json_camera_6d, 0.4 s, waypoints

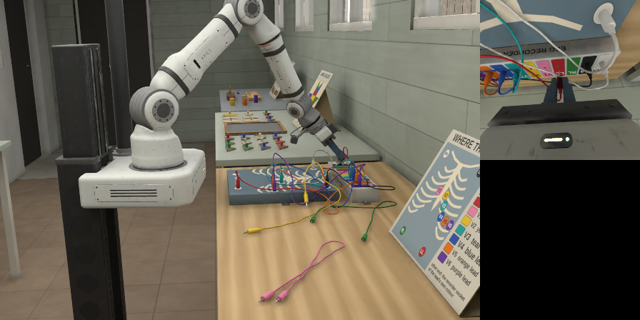R 340 -16 1816, 65 73 21, -5 -24 97, 10. Base. Camera 1312, -3 -97 -23
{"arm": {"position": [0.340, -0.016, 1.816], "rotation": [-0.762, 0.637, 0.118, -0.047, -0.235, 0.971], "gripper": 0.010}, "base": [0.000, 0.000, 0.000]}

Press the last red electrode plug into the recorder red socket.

{"arm": {"position": [0.344, -0.004, 1.818], "rotation": [-0.762, 0.637, 0.117, -0.047, -0.235, 0.971], "gripper": 0.000}, "base": [0.000, 0.000, 0.000]}
